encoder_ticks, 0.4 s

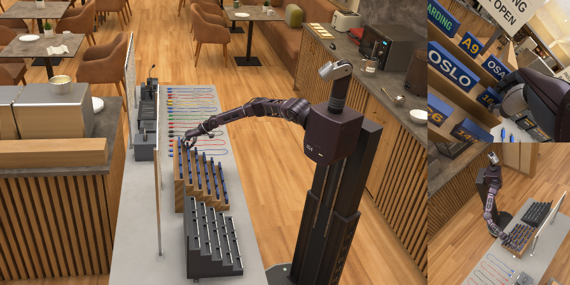R joints -28 67 14 63 96 -14 -21, 352 -659 198, 25 -13 -96, 85 -45 28, 19, tips 12 23 105, 20 56 105, 5 54 105, -8 34 55, -18 33 50. Torso joints 907. Base. Camera 1283 876 1379, -49 -68 -54, -82 56 4
1725,2807,2205,2763,3144,1888,1810,19,12,23,105,20,56,105,5,54,105,-8,34,55,-18,33,50,907,0,0,2048

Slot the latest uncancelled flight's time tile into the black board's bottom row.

1728,2808,2202,2760,3143,1886,1811,9,12,29,105,20,52,105,5,50,106,-8,34,55,-18,33,50,907,0,0,2048
